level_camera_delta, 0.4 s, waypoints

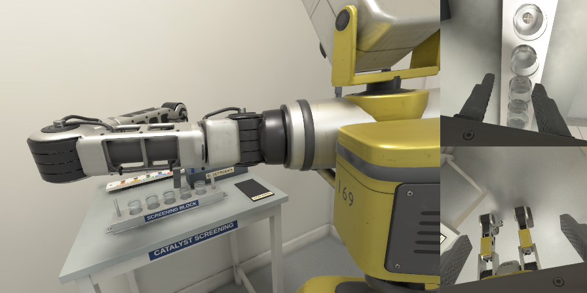R 434 67 637, 0 100 0, 99 0 -17, 110. L -164 254 565, -12 99 -3, 23 0 -97, 47. Base. Camera 346, -3 27 96, 99 11 0

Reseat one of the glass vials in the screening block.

R500500500 L503500500496449508500 B500500500
